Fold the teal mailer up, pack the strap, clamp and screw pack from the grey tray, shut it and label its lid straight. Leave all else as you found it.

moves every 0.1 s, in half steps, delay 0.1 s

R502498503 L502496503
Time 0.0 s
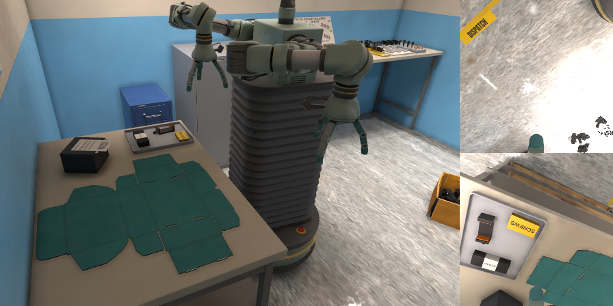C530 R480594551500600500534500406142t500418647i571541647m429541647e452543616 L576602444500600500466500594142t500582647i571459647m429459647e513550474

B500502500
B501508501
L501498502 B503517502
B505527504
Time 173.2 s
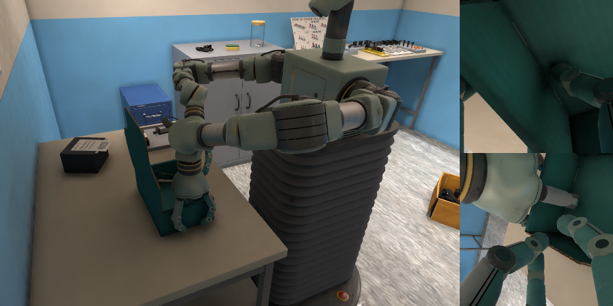C530 R481616437508554416495584554026t500505646i525517654m476514654e464586555 L480643412500600490452508587045t500525650i529484646m471484647e535558382

Rt500511492i495498500m500500502 Lt500487500
Rt500502499i497498499m499500501 Lt500487499
Rt500493505i493495491m509495492 Lt500486499
Rt500481511i496495476m508496475 Lt500491499
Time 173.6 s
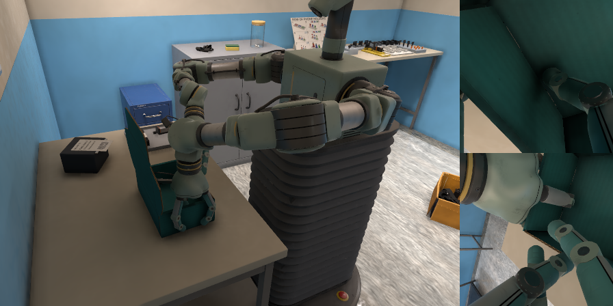C530 R481616437508554416496584554032t500531632i514513655m480511656e464586555 L479643413500600491452508587038t500514651i529484646m471483647e535558382

Rt500473514i503497460m504498459 Lt500499500
Rt500481508i508501466m494504462 Lt500510501
Rm495505478 Lt500508498
Rt500492503i502503489 Lt500507497
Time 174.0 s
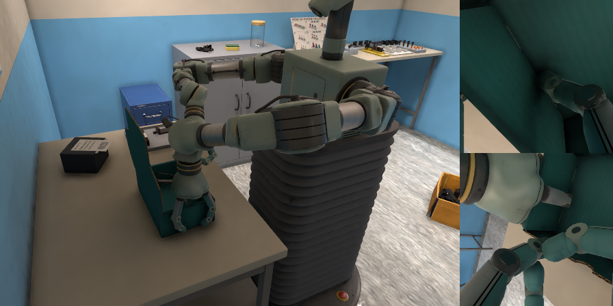C530 R481616437508554416495584554010t500508644i514507616m486507615e464586555 L480643412500600490452509587036t500511649i529484646m471483647e535558382

Rt500494502i502502495m498502497 Lt500510498
Rm499501496 Lt500516502
R505498495 L502498501504500501500t500514505
R510502484502500501500 L502498499513502506500t500500503
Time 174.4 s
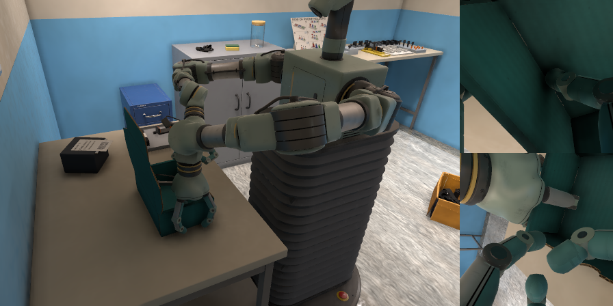C530 R481616437508554416495584554009t500501646i516510609m484509609e464586555 L480644412501600490452509587042t500520647i529484646m471483647e535559382

R518506472502498501500 L503502497521502508500t500495501
R522512464 L503504495526502511500
R523514463504496501500 L504502493528502512500
R522516463 L506500493530502512500t500499501
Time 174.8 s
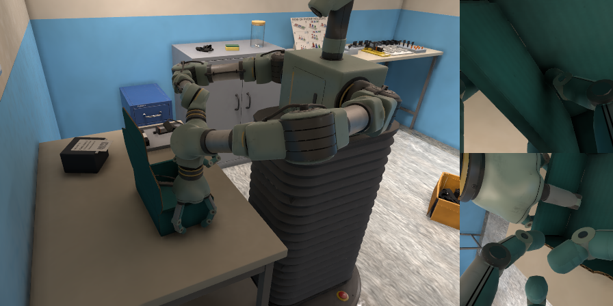C530 R483617433508555417495584555009t500501647i516510609m484509608e463587551 L480644412497600499452499588040t500517649i529484646m471483647e539561378

R522516464504496501500 L505498495526502511500
R523516467
R523516469502496501500
R520518472
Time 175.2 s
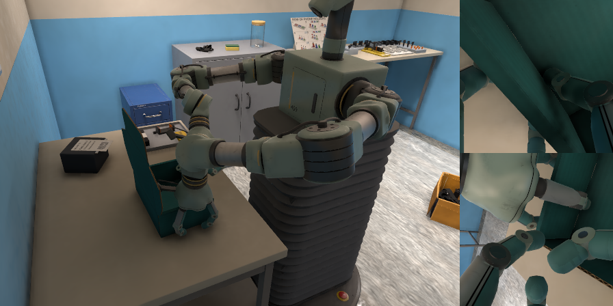C530 R486621426510557418493582556009t500501647i516510609m484509608e463588543 L480644411491599514454483587039t500517650i529484646m471483647e545565372

R516514477502498501500
R512510487
hold
Lm499500500
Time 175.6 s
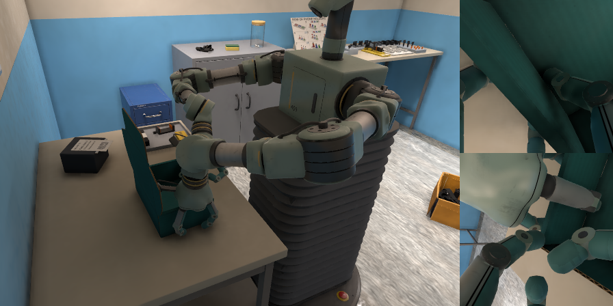C530 R489623423511558419493582557009t500501647i516510609m484509608e464590538 L480644411491599514454483587039t500516650i529484646m471483647e546566372

hold
R501496502
hold
Lm499500501
R501496502
R501496504 L502500501
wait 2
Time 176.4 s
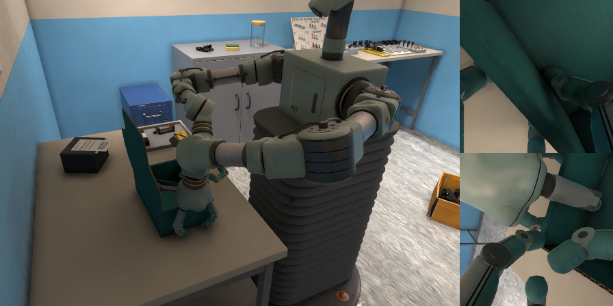C530 R489623423511558419493582557009t500501647i516510609m484509608e464590538 L480644411491599514454483587039t500516650i529484646m471483647e546566372

Lm499499500
hold
L501500502m500498499
Li492504501m500498500
Li493504502m500499500
Li489506499m508505501
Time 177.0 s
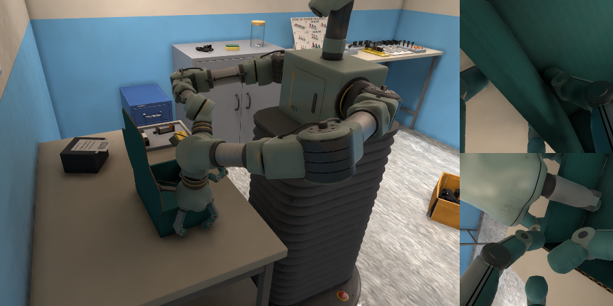C530 R489623423511558419493582557009t500501647i516510609m484509608e464590538 L480644411491599514454483587037t500516650i526485647m471483646e546566372

Li487507496m507504502
Li486508495
Li488507496
Li489507496
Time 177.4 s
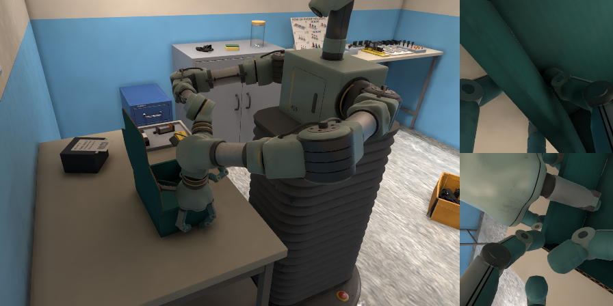C530 R489623423511558419493582557009t500501647i516510609m484509608e464590538 L480644411491599514454483587024t500516650i514492644m476487648e546566372

Lt500499501i490507496
Li490508496
Li490509495
Lt500497500i490510493
